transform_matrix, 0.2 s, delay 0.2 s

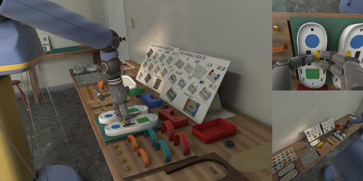R 645 -469 25, 11 3 -99, -24 97 0, 9, tips 0 -18 159, 15 14 160, -15 13 160. Base. Camera 672 -1405 474, 3 95 -32, 99 -7 -9
matrix: -0.965 -0.238 0.111 0.645 -0.236 0.971 0.028 -0.469 -0.114 0.001 -0.993 0.025; gripper: 0.009; thumb: 0.000 -0.018 0.159; index: 0.015 0.014 0.160; middle: -0.015 0.013 0.160
base: 0.000 0.000 0.000

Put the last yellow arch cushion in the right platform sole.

matrix: -0.965 -0.238 0.112 0.646 -0.236 0.971 0.027 -0.470 -0.115 -0.001 -0.993 0.025; gripper: 0.017; thumb: 0.000 -0.023 0.159; index: 0.015 0.019 0.160; middle: -0.015 0.018 0.160
base: 0.000 0.000 -0.001
